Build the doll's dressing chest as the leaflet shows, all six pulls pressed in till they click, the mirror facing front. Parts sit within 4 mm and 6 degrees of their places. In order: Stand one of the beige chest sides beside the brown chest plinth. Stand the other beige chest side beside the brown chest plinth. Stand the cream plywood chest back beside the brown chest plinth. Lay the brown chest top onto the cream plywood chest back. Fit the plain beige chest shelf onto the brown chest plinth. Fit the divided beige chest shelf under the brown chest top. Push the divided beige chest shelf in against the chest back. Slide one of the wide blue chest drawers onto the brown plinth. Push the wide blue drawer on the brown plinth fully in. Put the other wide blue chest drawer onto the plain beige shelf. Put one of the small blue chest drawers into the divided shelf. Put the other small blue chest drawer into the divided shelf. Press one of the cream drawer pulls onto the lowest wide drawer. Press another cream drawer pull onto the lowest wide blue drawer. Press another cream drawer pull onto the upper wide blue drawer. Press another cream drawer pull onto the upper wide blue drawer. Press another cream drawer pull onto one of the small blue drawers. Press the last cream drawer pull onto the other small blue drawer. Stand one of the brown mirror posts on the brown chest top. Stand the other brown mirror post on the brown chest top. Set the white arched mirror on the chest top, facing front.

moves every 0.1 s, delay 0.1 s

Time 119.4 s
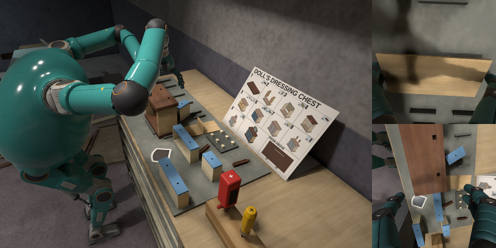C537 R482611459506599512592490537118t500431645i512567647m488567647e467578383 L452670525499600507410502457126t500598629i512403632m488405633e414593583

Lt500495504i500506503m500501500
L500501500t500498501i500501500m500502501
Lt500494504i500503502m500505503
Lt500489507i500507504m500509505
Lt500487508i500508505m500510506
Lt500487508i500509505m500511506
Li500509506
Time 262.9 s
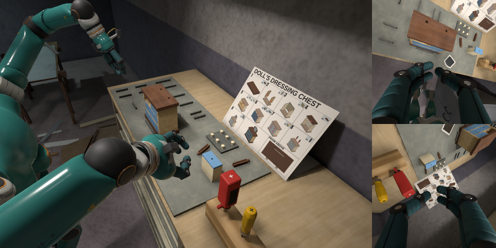C537 R501593352540561569453449572014t500484646i512515646m488515646e430572257 L441595465542591498560470425002t500510645i512491646m488491646e353564499

R520485534487481493500t500493500i500507500m500507500e576543534
R522487536485479492500t500491500i500510500m500510500e574537549
R521491540484476491500t500490500i500511500m500511500e563523560
R520506541483472491500t500489500e548514561
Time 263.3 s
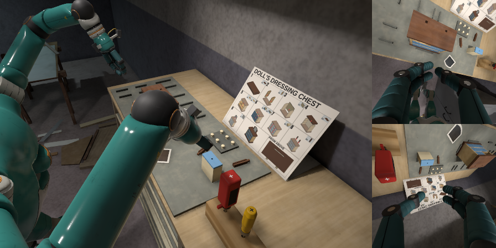C537 R510588366526571565427470561042t500470646i512529647m488529647e460587276 L441595465542591498560470425002t500510645i512491646m488491646e353563499

R520524541483468490500
R519540537484466490500
R517553533486465492500
R517559531488464493500
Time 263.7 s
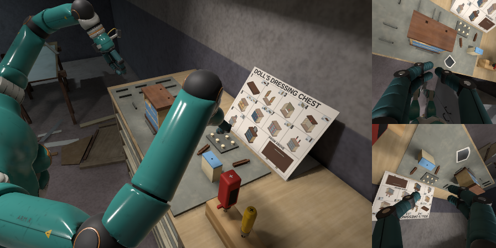C537 R518603382506583556403492522056t500463646i512536646m488535647e473593300 L441595465542591498560470425002t500510645i512491646m488491646e353563499

R517559530490463493500
R515555529492465494500
R514550526494468496500
R511543520495474497500
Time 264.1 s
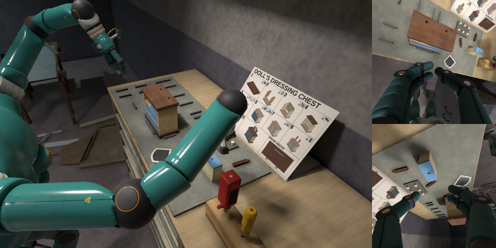C537 R524627394486589543404499471056t500463646i512536646m488535647e477599324 L441595465542591498560470425002t500510645i512491646m488491646e353563499

R508536514497482497500
R505528507498491498500
R502521502499497499500
R501512500
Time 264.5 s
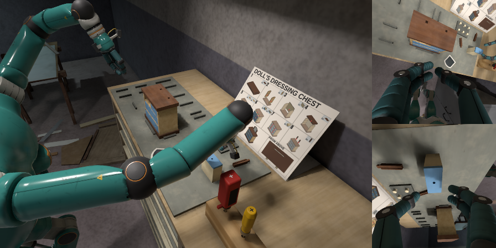C537 R526640398480591537411499455056t500463646i512536646m488535647e477602336 L441595465542591498560470425002t500510645i512491646m488491646e353563499

R501504500500500499500
R500500500
hold
hold
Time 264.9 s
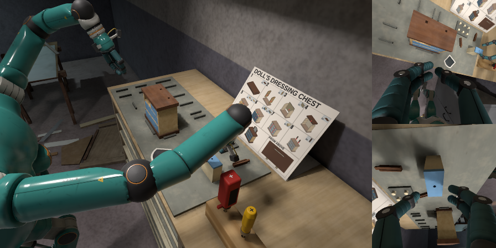C537 R526641398481591537411500455056t500463646i512536646m488535647e477603335 L441595465542591497560470425002t500510645i512491646m488491646e353564499

hold
hold
R500506500
R500513499
R500516499
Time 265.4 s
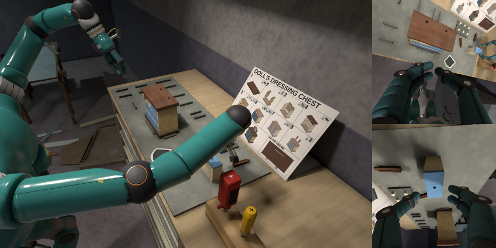C537 R526644398481591537411500455056t500463646i512536646m488535647e477604334 L441595465542591497560470425002t500510645i512491646m488491646e353564499

R500514499
R500509500
hold
hold
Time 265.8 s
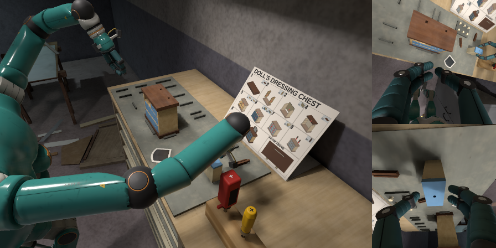C537 R526648398481591537411500455056t500463646i512536646m488535647e477607334 L441595465542591497560470425002t500510645i512491646m488491646e353564499

Rt500504500i500496500m500496500
Rt500505500i500495500m500495500
Rt500505500m500495500
Rt500505500i500495500m500495500
Rt500505500i500495500m500495500
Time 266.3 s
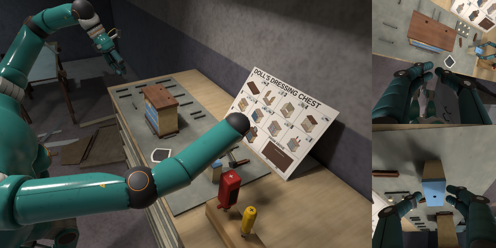C537 R526648398481591537411500455046t500468646i512531647m488530647e477607334 L441595465542591497560470425002t500510645i512491646m488491646e353564499

Rt500505500i500495500m500495500
Rt500506500i500495500m500495500
Rt500506500i500495500m500495500
Rt500503500i500495500m500495500
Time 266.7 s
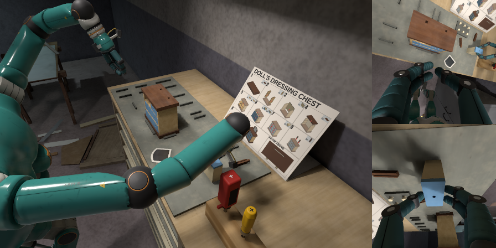C537 R526648398481591537411500455035t500474646i512526647m488526647e477607334 L441595465542591497560470425002t500510645i512491646m488491646e353564499

Rt500505498i500497499m500497499
Rt500512495i500492497m500491497
Rt500520493i500487496m500486496
Rt500520493i500485496m500485496
Rm500485495
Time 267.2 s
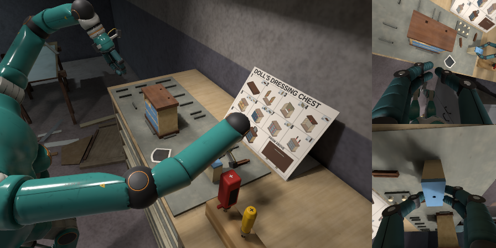C537 R526648398481591537411500455033t500475645i512525646m488525647e477607334 L441595465542591497560470425002t500510645i512491646m488491646e353564499

Rm500484495
Ri500485495
hold
hold
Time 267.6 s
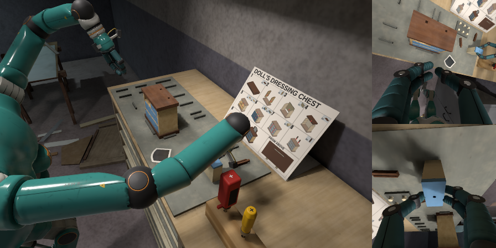C537 R526648398481591537411500455032t500476645i512525646m488525646e477607334 L441595465542591497560470425002t500510645i512491646m488491646e353564499

hold
Re500497498
R499500499
hold
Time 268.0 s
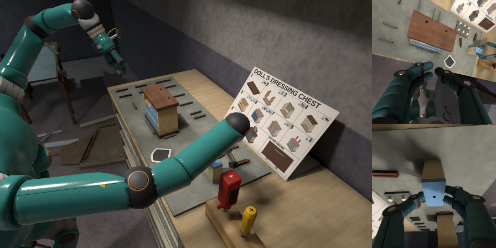C537 R526648398481591537411500455032t500476645i512525646m488525646e477606333 L441595465542591497560470425002t500510645i512491646m488491646e353564499

hold
hold
R500497501
R500493501501500501500
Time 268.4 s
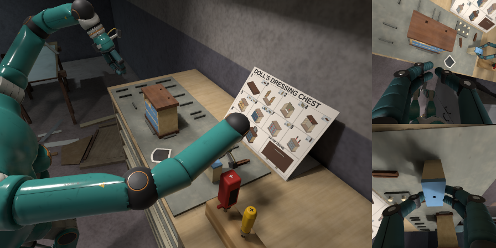C537 R526647398481591537411500455032t500476645i512525646m488525646e477606333 L441595465542591497560470425002t500510645i512491646m488491646e353564499

R500486501
R500480500500500500500
R500479500
R500483500
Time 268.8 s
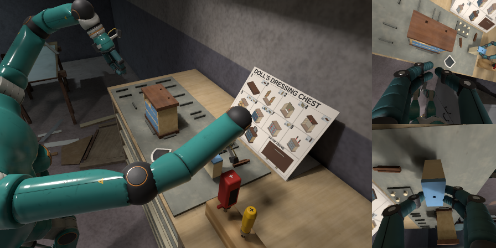C537 R526640398481591538411500455032t500476645i512525646m488525646e477602334 L441595465542591497560470425002t500510645i512491646m488491646e353564499

R500491500
R500497500
hold
hold
R499493501 L499501502499500499500t500505500i500495500m500495500
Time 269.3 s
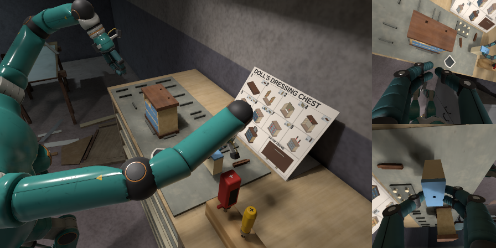C537 R526638398481591538411500455032t500476645i512525646m488525646e477601335 L441595465542591497560470425002t500510645i512491646m488491646e353564499

R498484502 L499502505498500499500
R496471503 L498504509496500498500t500512500i500488500m500488500
R494461504 L497505511495499497500t500504500i500496500m500496500
R489450508502500498500 L497506513495499497500t500510500i500490500m500490500
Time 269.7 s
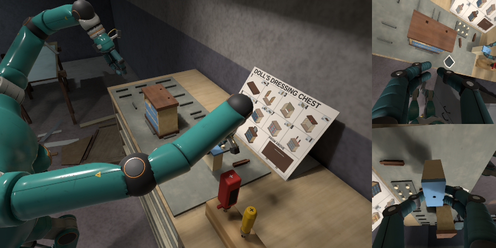C537 R525629399481591538411500455032t500476645i512525646m488525646e476595337 L441596468544590494559466427018t500518645i512483646m488483646e349566501

R483447513503500495500e498479492 L497507514494500497500t500504500i500496500m500496500
R478461516505499492500e502489480 L497506512494500497500t500511500i500488500m500488500
R474479518507499491500 L497505509496500497500t500517500i500483500m500483500
R472489518508499490500 L498504508497499498500t500523500i500476500m500476500
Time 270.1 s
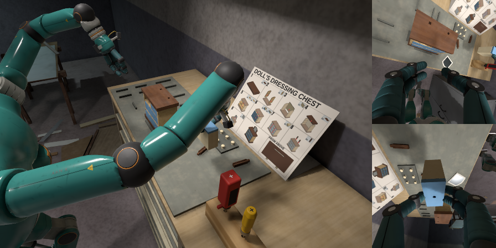C537 R517611405489590542411510455032t500476645i512525646m488525646e476590330 L439599473548587487558458430035t500527645i512474647m488474647e343570503

R470491521509499488500 L499504508496499498500t500503500i500497500m500497500
R463496525511498486500 L498505510495500498500t500504500i500495500m500495500
R457500529513498484500 L497506512495500497500t500508500i500491500m500491500
R452500533514498481500 L497507513495499497500t500520500i500480500m500480500
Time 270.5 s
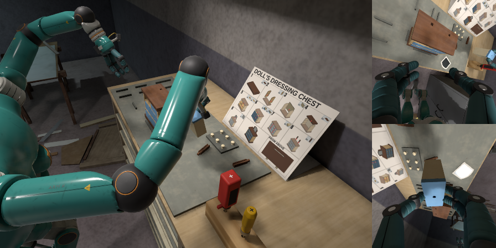C537 R503608414505584555416534457032t500476645i512525646m488525646e477596320 L439601477551584482557452433060t500539646i512462647m488462647e338573503

R448501536515498478500 L497507514494499496500t500524500i500477500m500477500
R446502538515498477500 L496507515494500496500i500484499m500484499
R445502538514499477500 L496508515494500496500
R445502539513500477500 L497508514493499497500
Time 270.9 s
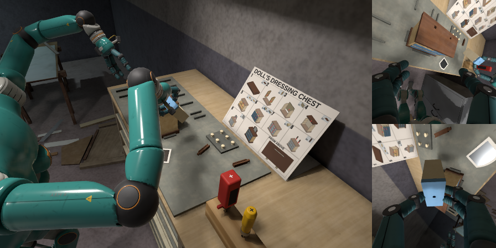C537 R482608430529564571434567467032t500476645i512525646m488525646e478600323 L437604483555579475554443438108t500564646i512439647m488439647e332576504

R446501539512502476500 L497508515493499497500t500500499
R446501539512503475500 L497509516493500496500t500499500
R446501539511504475500 L496510516492500495500
R447502539511504475500 L496514516490499495500
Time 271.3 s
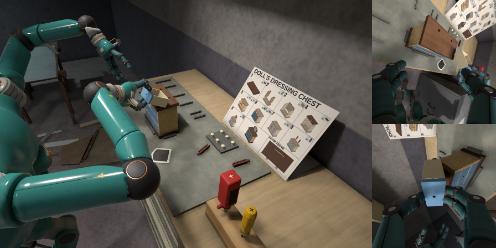C537 R460609447550537578461590482032t500476645i512525646m488525646e474603347 L436608489560573468551434445110t500564646i512437646m488437646e327579504

R448506538511504475500 L496519517489499495500
R454520534509504479500 L496522516488500494500
R462535528507503483500 L497525513488500494500
R474547519504502490500e474524530 L498525509489500495500
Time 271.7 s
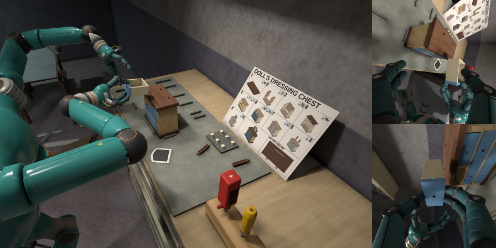C537 R439614463563508578492600496032t500476645i512525646m488525646e460609373 L434616495565562456546422458109t500564646i512437646m488437646e323581503

R486551510502501496500 L499522505490500496500
R497544507 L499518503492500497500
R504533507 L500515503494500497500
R510518508 L500511502496500498500
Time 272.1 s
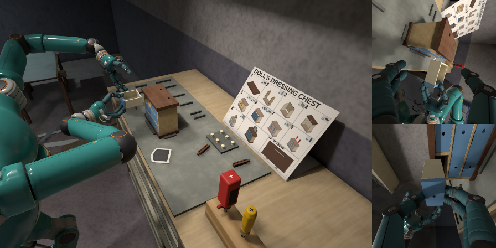C537 R435634468564501576499600500032t500476645i512525646m488525646e454619377 L434625497568552449541414469109t500564646i512437646m488437646e324583504

R513506507 L499508502497500499500
R510500504
L500501500
hold
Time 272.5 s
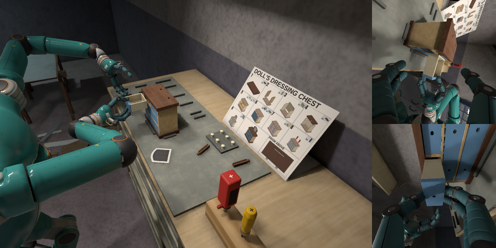C537 R439637470564501577499600499032t500476645i512525646m488525646e455620376 L433627498569549447540413472109t500564646i512437646m488437646e324583504

R500500500
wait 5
R501500501
R503500501500499500500
R503500501
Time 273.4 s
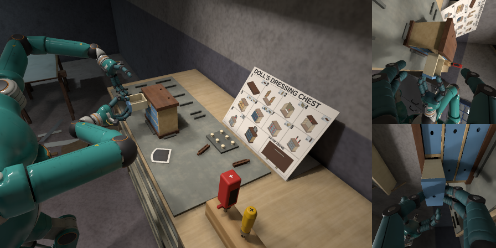C537 R439637470564502577498600499032t500476645i512525646m488525646e456620376 L434627498569549447540413472109t500564646i512437646m488437646e325583504

R503500501
R503500502
R503500502
R504500502
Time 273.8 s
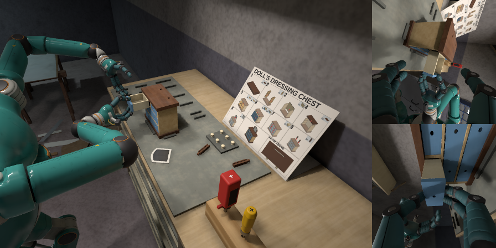C537 R441637471564502577498600499032t500476645i512525646m488525646e456619376 L434627498569549447540413472109t500564646i512437646m488437646e325583504

R505500502
R505500503
R505500503
R505500502
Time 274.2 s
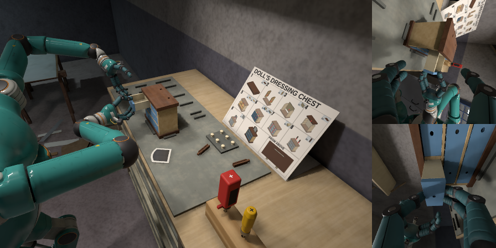C537 R443637472564502577498600499032t500476645i512525646m488525646e457619375 L434627498569549447540413472109t500564646i512437646m488437646e325583504

R505500502
R505500503t500518494m500483494
R505500503
R505500502
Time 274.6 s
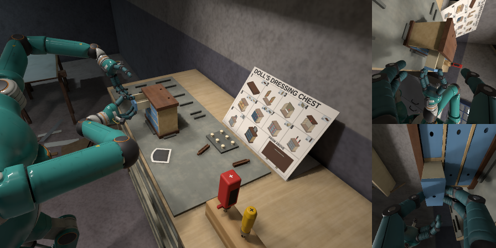C537 R445637473563502577498600499032t500475645i512525646m488524646e457619375 L434627498569549447540413472109t500564646i512437646m488437646e325583504

R506500502
R506500503
R505500503
R504500502
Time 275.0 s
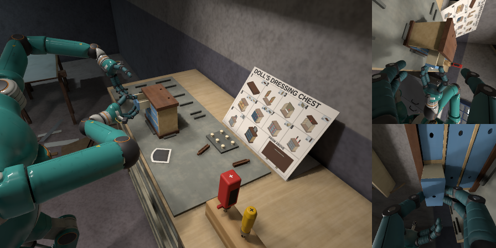C537 R447637474564501577498600499032t500475645i512525646m488524646e457619374 L434627498569549447540413472109t500564646i512437646m488437646e325583504

R505500502
R505500503
R505500503
R505500502
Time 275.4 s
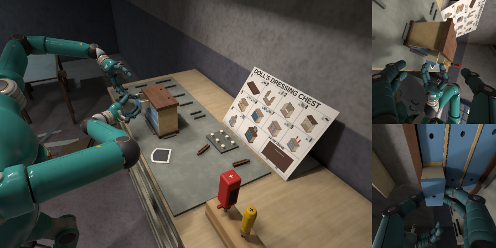C537 R449637475564501577498600500032t500475645i512525646m488524646e458619374 L434627498569549447540413472109t500564646i512437646m488437646e325583504

R505500502
R505500503
R505500503
R505500502
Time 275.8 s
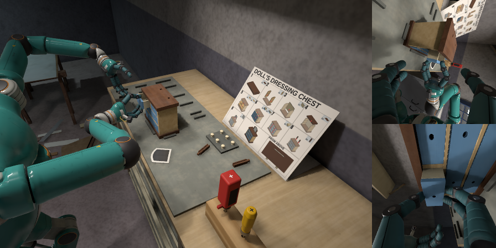C537 R451637476564501577498600500032t500475645i512525646m488524646e458618373 L434627498569549447540413472109t500564646i512437646m488437646e325583504

R505500502
hold
R501500501
hold
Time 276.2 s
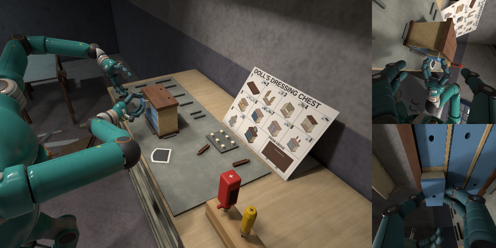C537 R453637477564501577498600500033t500475645i512525646m488524646e458618373 L434627498569549447540413472109t500564646i512437646m488437646e325583504

hold
Rt500515495i500488496m500487496
Rt500506499i500495499m500495499
Rt500499500i500501500m500501500
Rt500498500i500502500m500502500
Rt500497500i500503500m500503500
Rt500496500i500504500m500504500
Rt500491500i500509500m500509500
hold
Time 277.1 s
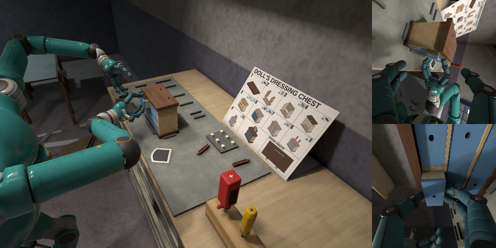C537 R453637477564501577498600500041t500470646i512529646m488529646e458618373 L434627498569549447540413472109t500564646i512437646m488437646e325583504

Rt500494500
hold
hold
R494499500
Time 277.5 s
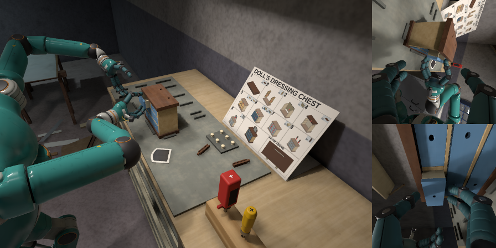C537 R453637477564501577498600500055t500463646i512536646m488535646e458618373 L434627498569549447540413472109t500564646i512437646m488437646e325583504

R488499499
R485498499
R486498500
R491499500
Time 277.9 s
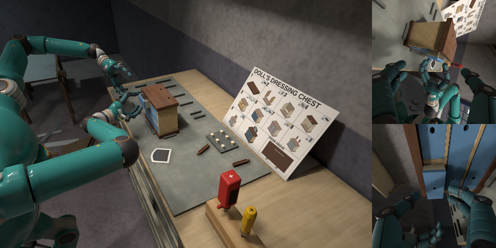C537 R447636477563502577498600499055t500463646i512536646m488535646e456619375 L434627498569549447540413472109t500564646i512437646m488437646e325583504

hold
hold
Rt500503500i500497500m500497500
Rt500505500i500495500m500495500
Rt500505500
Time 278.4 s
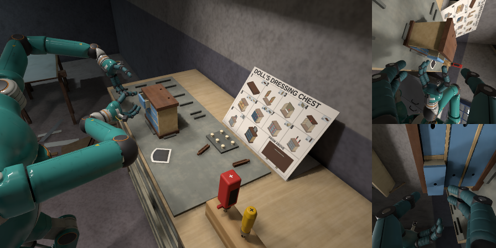C537 R446636477564501577498600499051t500465646i512534646m488533646e456619376 L434627498569549447540413472109t500564646i512437646m488437646e325583504

Rt500505500i500495500m500495500
Rt500505500i500496500m500495500
Rt500505500i500496500m500495500
Rt500505500i500496500m500495500
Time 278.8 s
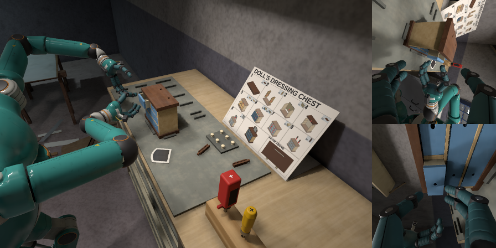C537 R446636477564501577498600499040t500471646i512529646m488528646e456619376 L434627498569549447540413472109t500564646i512437646m488437646e325583504

Rt500505500i500496500m500495500
Rt500505500i500496500m500495500
Rt500505500i500496500m500495500
Rt500505500i500496500m500496500
